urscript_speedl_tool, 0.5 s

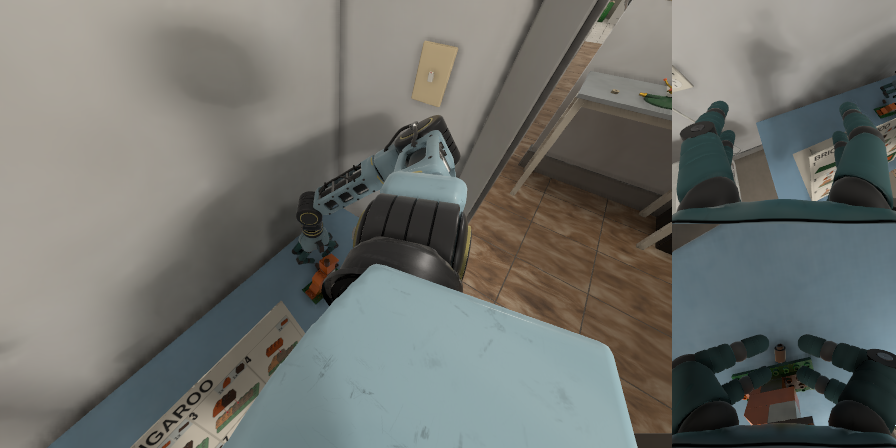R -63 678 436, 0 100 0, 87 0 49, 24, tips 19 -21 110, 19 20 109, -19 20 109, -19 -21 109. L -434 275 -149, -37 58 72, 88 -1 47, 112, tips 19 66 131, 19 -66 131, -19 -66 131, -19 66 131. Base. Head -67 50. Camera 712, 0 76 64, 100 0 0

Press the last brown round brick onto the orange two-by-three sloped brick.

speedl(in_tool([-0.007, -0.005, 0.016, 0.00, 0.00, -0.05]), a=5) # right
rq_move(199) # right
set_thumb([0.000, 0.000, 0.000]) # right
set_index([0.000, 0.000, 0.000]) # right
set_middle([0.000, 0.000, 0.000]) # right
set_ring([0.000, 0.000, 0.000]) # right
speedl(in_tool([0.000, 0.000, 0.000, 0.00, 0.00, 0.00]), a=5) # left
rq_move(0) # left
set_thumb([0.000, 0.000, 0.000]) # left
set_index([0.000, 0.000, 0.000]) # left
set_middle([0.000, 0.000, 0.000]) # left
set_ring([0.000, 0.000, 0.000]) # left
set_base([0.000, 0.000, 0.000])
set_head([0.00, 0.00])
